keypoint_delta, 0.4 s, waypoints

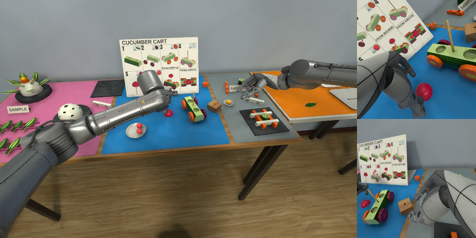R 281 419 584, -70 71 -7, -10 0 100, 17, tips 15 28 134, 17 74 135, 7 47 81, -11 44 71. L -51 511 595, 8 100 1, -16 2 -99, 32, tips 14 -17 124, 16 -85 125, 6 -47 80, -11 -43 72. Base. Camera 556, 0 71 71, 100 0 0

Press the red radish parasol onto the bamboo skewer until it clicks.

R501500499500501506502501497t500500500i500500500r500500500 L500503501498501495500501504t499500500i500500500m500500500r500500500 B500500500
